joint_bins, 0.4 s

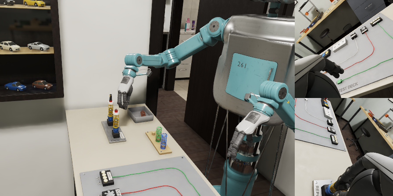R joints 22 48 -12 92 61 -64 -18, 502 -379 153, 0 0 -100, 90 44 0, 4, tips 15 35 124, 24 53 126, 6 56 124. L joints 6 6 -18 132 -6 -96 17, 402 162 173, 0 0 -100, -100 0 0, 96, tips 15 12 123, 21 -106 124, 4 -106 125. Torso joints 367. Base. Camera 1147 507 645, -61 -69 -38, -76 64 6

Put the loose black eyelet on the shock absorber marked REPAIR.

184 112 108 71 153 104 64 0 128 130 127 128 128 128 128 127 128 128 128 128 128 128 128 128 255 128 128 128 128 128 128 128 128 128 128 128 128 128
